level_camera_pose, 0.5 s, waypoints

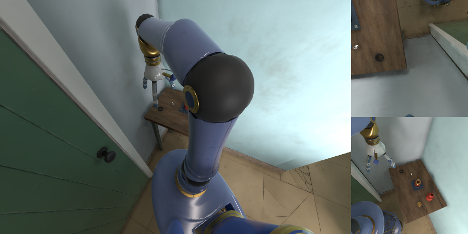R -82 385 429, 0 100 0, -88 0 -47, 142, tips 0 -82 147, 71 41 147, -71 41 147. Base. Camera 1545, 0 81 59, 100 0 0
R479596357500600500412500453142t500500500i500500500m500500500 B500500500

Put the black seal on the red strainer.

R480596357500600500412500453142 B566538424
